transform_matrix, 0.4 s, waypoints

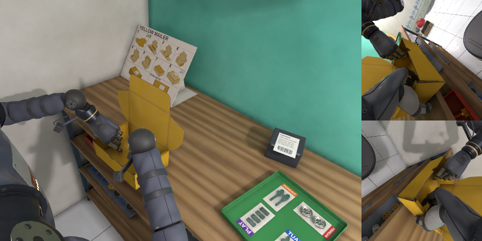R 432 45 861, 45 -17 -88, -14 96 -25, 8, tips 16 32 123, 16 66 125, 7 44 67, -10 41 59, -21 40 54. L 402 240 839, 41 12 -90, -13 99 8, 38, tips 14 -10 124, 13 -83 124, 6 -44 71, -10 -41 63, -21 -39 57. Base. Camera 132 -424 1501, 53 59 -61, 77 -64 6
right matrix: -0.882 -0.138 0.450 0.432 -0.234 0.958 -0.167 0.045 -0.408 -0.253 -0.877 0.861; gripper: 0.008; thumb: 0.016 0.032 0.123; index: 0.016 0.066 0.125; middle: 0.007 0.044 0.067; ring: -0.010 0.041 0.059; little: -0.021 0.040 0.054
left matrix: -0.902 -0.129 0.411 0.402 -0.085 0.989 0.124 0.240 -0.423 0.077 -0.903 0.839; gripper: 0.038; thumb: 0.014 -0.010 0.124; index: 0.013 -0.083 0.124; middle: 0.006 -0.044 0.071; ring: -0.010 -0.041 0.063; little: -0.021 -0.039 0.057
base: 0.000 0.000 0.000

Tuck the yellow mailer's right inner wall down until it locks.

right matrix: -0.885 -0.138 0.445 0.434 -0.237 0.955 -0.176 0.042 -0.401 -0.261 -0.878 0.856; gripper: 0.000; thumb: 0.019 0.059 0.112; index: 0.020 0.036 0.112; middle: 0.007 0.043 0.066; ring: -0.010 0.042 0.058; little: -0.021 0.040 0.053
left matrix: -0.903 -0.140 0.405 0.404 -0.084 0.985 0.153 0.241 -0.421 0.104 -0.901 0.826; gripper: 0.037; thumb: 0.015 -0.011 0.124; index: 0.015 -0.081 0.126; middle: 0.006 -0.043 0.072; little: -0.021 -0.039 0.058
